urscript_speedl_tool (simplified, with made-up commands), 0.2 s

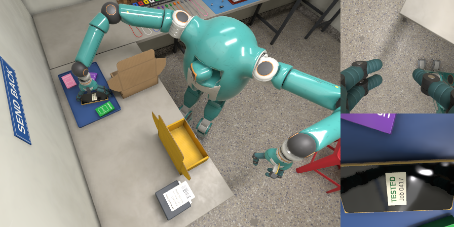R -388 945 612, -1 100 0, 96 1 28, 126, tips 0 -87 138, 12 87 139, -12 86 139. L 410 765 182, -3 100 -5, -80 0 60, 40, tips 0 29 145, 12 -28 147, -12 -28 146. Base. Camera 956, 4 88 48, 100 -5 0

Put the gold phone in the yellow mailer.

right: speedl(in_tool([0.000, 0.001, -0.008, 0.00, 0.00, 0.00]), a=5)
right: rq_move(0)
right: set_thumb([0.000, 0.044, 0.031])
right: set_index([0.000, -0.047, 0.029])
right: set_middle([0.000, -0.047, 0.028])
left: speedl(in_tool([0.000, 0.000, 0.000, 0.00, 0.00, 0.00]), a=5)
left: rq_move(175)
left: set_thumb([0.000, 0.000, 0.000])
left: set_index([0.000, 0.000, 0.000])
left: set_middle([0.000, 0.000, 0.000])
set_base([0.000, 0.000, 0.00])
